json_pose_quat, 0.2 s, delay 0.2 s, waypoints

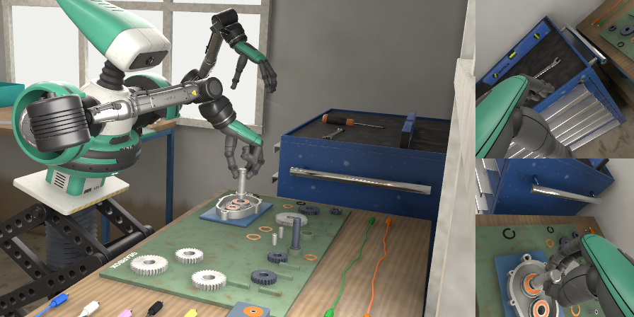R 511 -43 103, 0 0 -100, 70 71 0, 12, tips 15 33 124, 24 60 125, 6 60 125, -10 42 56, -22 41 51. L 380 330 266, 0 0 -100, -100 0 0, 96, tips 15 12 123, 21 -106 124, 4 -106 125, -13 -107 122, -28 -104 102. Base. Camera 962 -1169 422, -37 90 -23, 92 39 5
{"right": {"position": [0.511, -0.043, 0.103], "rotation": [0.002, -0.381, -0.925, -0.001], "gripper": 0.012, "thumb": [0.015, 0.033, 0.124], "index": [0.024, 0.060, 0.125], "middle": [0.006, 0.060, 0.125], "ring": [-0.010, 0.042, 0.056], "little": [-0.022, 0.041, 0.051]}, "left": {"position": [0.380, 0.330, 0.266], "rotation": [0.000, 0.707, -0.707, 0.000], "gripper": 0.096, "thumb": [0.015, 0.012, 0.123], "index": [0.021, -0.106, 0.124], "middle": [0.004, -0.106, 0.125], "ring": [-0.013, -0.107, 0.122], "little": [-0.028, -0.104, 0.102]}, "base": [0.000, 0.000, 0.000]}

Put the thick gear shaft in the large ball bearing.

{"right": {"position": [0.511, -0.043, 0.095], "rotation": [0.003, -0.382, -0.924, -0.002], "gripper": 0.000, "thumb": [0.016, 0.044, 0.121], "index": [0.023, 0.054, 0.123], "middle": [0.006, 0.056, 0.123], "little": [-0.021, 0.040, 0.053]}, "left": {"position": [0.379, 0.330, 0.266]}}
